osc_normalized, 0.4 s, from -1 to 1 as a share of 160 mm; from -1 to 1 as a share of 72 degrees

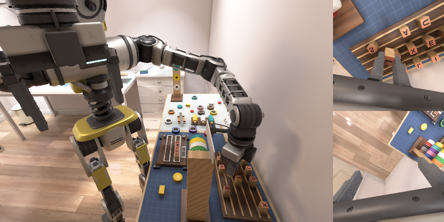R 387 -115 410, 0 0 -100, 0 100 0, 110. L 514 216 98, 1 0 -100, -7 100 0, 17. Base. Camera 650 -143 526, -69 52 -51, 63 78 -5

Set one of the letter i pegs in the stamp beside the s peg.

[0.000, 0.000, 0.000, 0.000, 0.000, 0.000, -1.00, -0.219, 0.009, 0.000, -0.001, -0.002, -0.408, 1.00, 0.000, 0.000, 0.000]
